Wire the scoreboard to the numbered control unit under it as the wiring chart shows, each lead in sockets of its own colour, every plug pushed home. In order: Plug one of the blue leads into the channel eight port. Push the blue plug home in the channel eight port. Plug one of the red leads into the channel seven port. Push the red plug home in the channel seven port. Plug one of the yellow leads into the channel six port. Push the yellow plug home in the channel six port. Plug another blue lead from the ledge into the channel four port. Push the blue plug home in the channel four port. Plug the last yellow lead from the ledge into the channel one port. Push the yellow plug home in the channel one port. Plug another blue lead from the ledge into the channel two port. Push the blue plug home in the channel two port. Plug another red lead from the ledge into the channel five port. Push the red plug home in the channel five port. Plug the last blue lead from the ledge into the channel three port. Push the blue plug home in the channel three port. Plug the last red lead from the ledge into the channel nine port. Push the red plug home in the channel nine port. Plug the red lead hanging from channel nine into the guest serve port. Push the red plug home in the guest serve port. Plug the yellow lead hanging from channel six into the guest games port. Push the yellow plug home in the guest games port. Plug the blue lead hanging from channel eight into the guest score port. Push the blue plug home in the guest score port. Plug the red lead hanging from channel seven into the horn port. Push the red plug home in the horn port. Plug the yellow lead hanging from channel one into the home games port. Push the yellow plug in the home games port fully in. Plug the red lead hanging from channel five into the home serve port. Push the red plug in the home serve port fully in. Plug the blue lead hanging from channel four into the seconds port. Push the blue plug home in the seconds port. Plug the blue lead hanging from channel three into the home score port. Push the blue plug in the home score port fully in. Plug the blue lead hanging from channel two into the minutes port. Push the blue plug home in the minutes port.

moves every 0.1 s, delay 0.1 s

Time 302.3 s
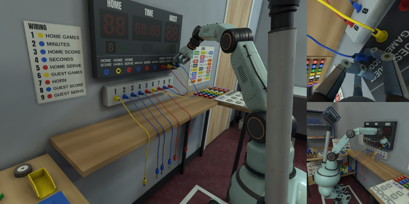C519 R544537555459583538439444555039t500529602i523513646m477513646e588496447

R510499491496500496500
R509500491496500496500
R506501495497500497500
hold
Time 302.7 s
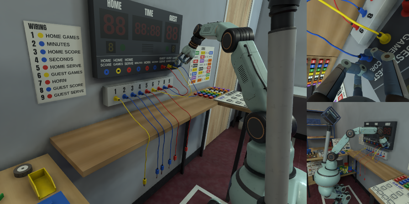C519 R548537552463587533436450558039t500529602i523513646m477513646e589495447

R500500500
hold
hold
hold
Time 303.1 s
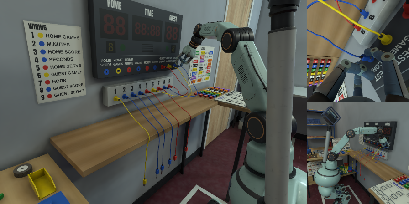C519 R549537551464588532435452559039t500529602i523513646m477513646e589496447

Ri494496501m507497501
hold
Ri494496501m507496501
Ri493496500m507496500
Ri492496499m508495499
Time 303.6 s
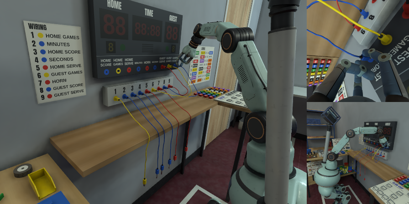C519 R549537551464588532435452559030t500529602i518510648m483510647e589496447

Ri491495498m509495498
Ri491495498m508495498
hold
Ri492496498m507496498
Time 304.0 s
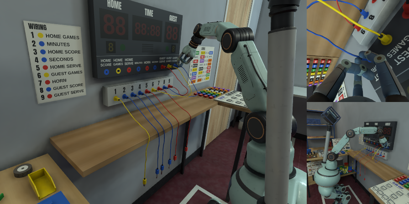C519 R549537551464588532435452559017t500529602i510505647m491505647e589496447

Ri490495496m511495496
Rt500499498i487494493m512495494
Ri486494492m515494492
R500501500t500499498i485495492m515495492
R497502503i485497492m515496492
